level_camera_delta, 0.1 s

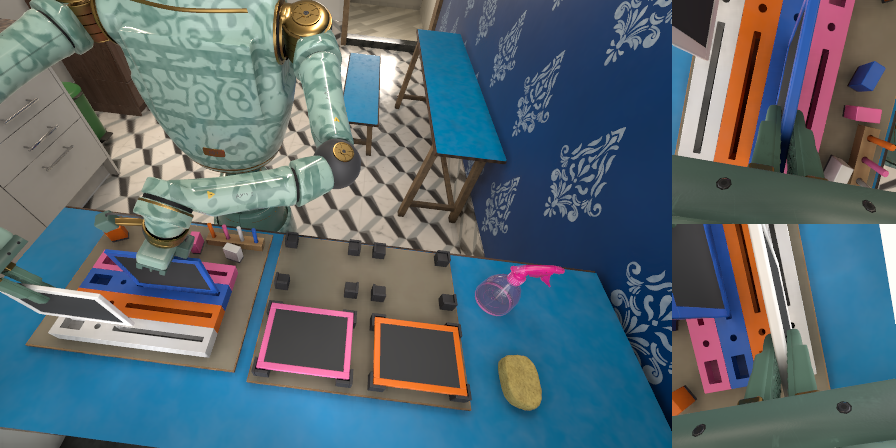R -473 524 231, 38 92 -4, -10 0 -99, 7. L -311 557 317, -39 92 4, 10 0 100, 7. Base. Camera 724, 5 79 61, 100 -7 0

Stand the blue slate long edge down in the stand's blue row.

R500499500500500500493 L499506500500500500493 B500500500
